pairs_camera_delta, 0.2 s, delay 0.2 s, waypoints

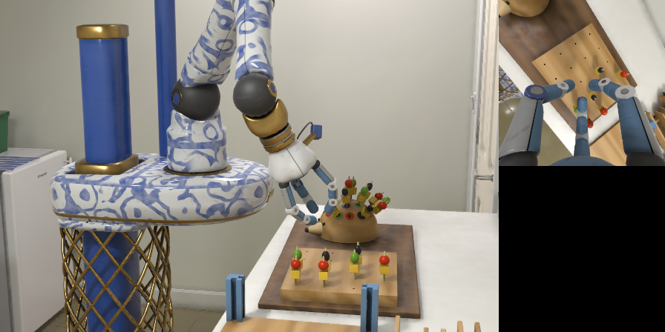R 124 82 1376, 46 81 37, 29 26 -92, 26, tips 0 -21 146, 18 10 146, -18 11 146. Base. Camera 503, -1 -98 -20

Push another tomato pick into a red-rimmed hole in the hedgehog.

position x=-6 y=+12 z=-46 rotation rx=-7.0 ry=-0.3 rz=+4.0 grip=-1 thumb thumb_x=+0 thumb_y=+0 thumb_z=+0 index index_x=+1 index_y=-1 index_z=+0 middle middle_x=+0 middle_y=+0 middle_z=+0 | base forward=+0 left=+0 turn_left=+0.0
